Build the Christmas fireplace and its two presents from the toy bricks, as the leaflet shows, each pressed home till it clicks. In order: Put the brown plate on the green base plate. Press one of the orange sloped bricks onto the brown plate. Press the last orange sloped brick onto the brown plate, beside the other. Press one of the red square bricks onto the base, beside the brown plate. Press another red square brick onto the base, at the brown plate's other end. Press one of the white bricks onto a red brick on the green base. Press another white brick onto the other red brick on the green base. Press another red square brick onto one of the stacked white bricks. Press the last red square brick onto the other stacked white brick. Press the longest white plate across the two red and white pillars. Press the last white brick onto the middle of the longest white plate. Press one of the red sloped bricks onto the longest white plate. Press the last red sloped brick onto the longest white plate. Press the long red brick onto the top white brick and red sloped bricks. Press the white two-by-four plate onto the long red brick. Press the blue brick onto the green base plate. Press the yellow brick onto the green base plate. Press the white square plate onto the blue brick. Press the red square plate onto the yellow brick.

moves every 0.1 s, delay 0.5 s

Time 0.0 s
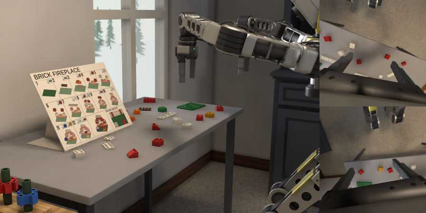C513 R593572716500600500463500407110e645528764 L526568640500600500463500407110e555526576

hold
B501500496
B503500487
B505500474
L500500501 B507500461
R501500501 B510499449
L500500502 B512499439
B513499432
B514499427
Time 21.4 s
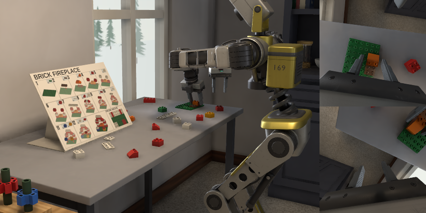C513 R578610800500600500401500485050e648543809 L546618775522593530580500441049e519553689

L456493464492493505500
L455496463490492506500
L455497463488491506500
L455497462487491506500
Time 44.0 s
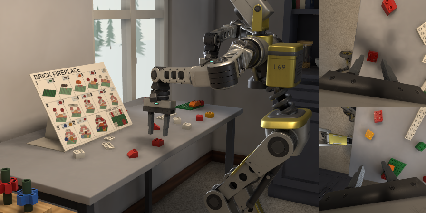C513 R560589740500600501400500494050e593524801 L498615618494599490412500548049e549552570

R501498494
R501500499500500500500
hold
hold
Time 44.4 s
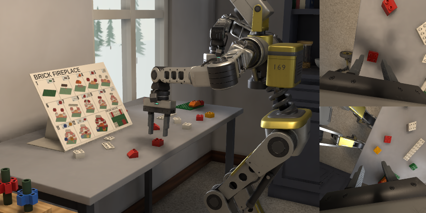C513 R564583724500600500402500479050e583519792 L498615618494599490412500548049e549552570

R499500500 L500507500
L500514499
L500516499e496494501
L501513500e495491501
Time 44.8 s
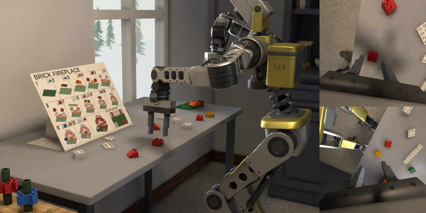C513 R565582722500600500403500477050e582518791 L498615618494599490412500548049e549552570

L500509500e497496501
L500506500e498500501
hold
hold
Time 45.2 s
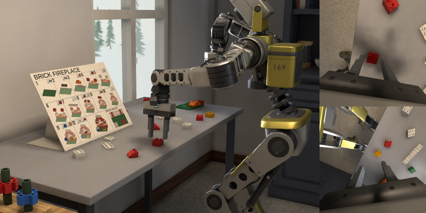C513 R564582722500600500403500477050e582518791 L498620617494599490412500548049e548551570

hold
L500500500500500500460
L500500500500500500460
L500500500500500500462
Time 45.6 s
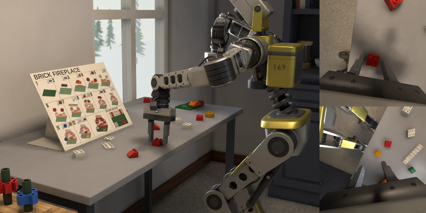C513 R564582722500600500403500477050e582518791 L498623617494599490412500548049e547550570

hold
L501493499500501500500
L503480497
L508470505500504500500
L515466520500509500500
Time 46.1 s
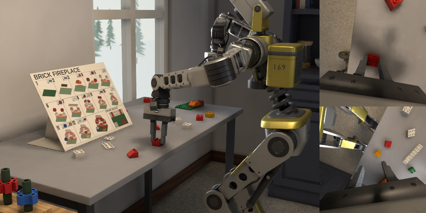C513 R564582722500600500403500477050e582518791 L498623617494599490412500548030e547550570

L519469535499514500500
L519476545499516500500
L518482551500519500500
L516486554500524500500
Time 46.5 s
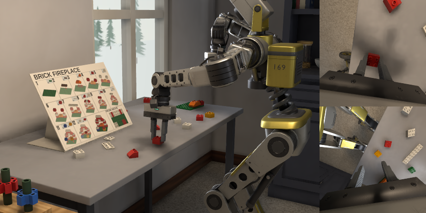C513 R564582722500600500403500477050e582518791 L499617617494599490413500549030e550551569

L515488555500528500500
L514490556500533500500e453474541
L513491556500537500500
L511491556500541501500
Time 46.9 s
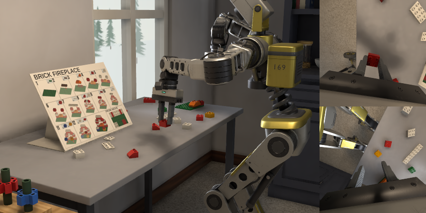C513 R564582722500600500403500478050e582518791 L507605633491599490425500566030e539546574

L511493555501543501500
L510495553501544501500
L509496551501545500500e481488543
L509496550501545500500e486488543
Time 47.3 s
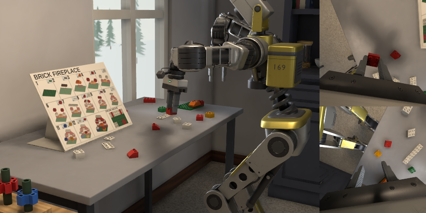C513 R564582722500600500403500477050e582519791 L513600656487599494461501592030e518536591

L509497549501545500500
L509498549501545500500
L509499549500544499500
L509499550500544499500
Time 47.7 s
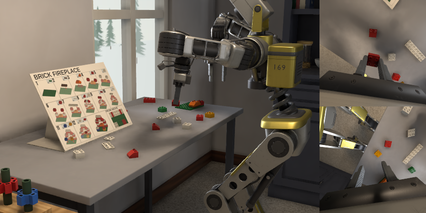C513 R564582722500600500403500477050e582518791 L517597679485599503523501597030e507530611

L510500553500544500500
L510502555499543500500e501504552
L510504556499541500500e505506554
L510506556500537500500e509509553
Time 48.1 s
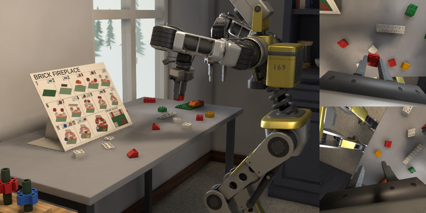C513 R564582722500600500403500477050e582518791 L521596700491599511578500562030e502528630

L510509555500532500500
L510512555500527501500
L510516553501522501500
L511522550501519500500
